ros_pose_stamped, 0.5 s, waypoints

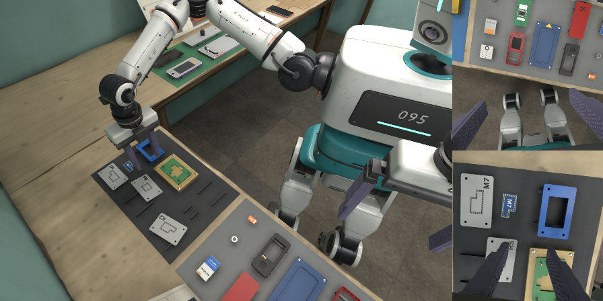R 291 -598 64, 0 0 -100, -92 39 0, 58. L 373 -17 286, 0 0 -100, 0 -100 0, 128. Base. Camera 618 -199 681, -57 -24 -78, -38 92 0
right_pose: {position: {x: 0.2911, y: -0.5982, z: 0.0640}, orientation: {x: -0.554, y: 0.832, z: 0.001, w: 0.002}}
right_gripper: {position: 0.0584}
left_pose: {position: {x: 0.3726, y: -0.0168, z: 0.2859}, orientation: {x: -1.000, y: 0.000, z: 0.000, w: 0.000}}
left_gripper: {position: 0.1280}
base: {forward: 0.0000, left: 0.0000, turn_left: 0.000}

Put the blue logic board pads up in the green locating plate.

right_pose: {position: {x: 0.3028, y: -0.6434, z: 0.0642}, orientation: {x: -0.108, y: 0.994, z: 0.000, w: 0.000}}
left_pose: {position: {x: 0.3724, y: -0.0168, z: 0.2860}, orientation: {x: -1.000, y: 0.000, z: 0.000, w: 0.000}}
base: {forward: -0.0001, left: 0.0000, turn_left: 0.000}
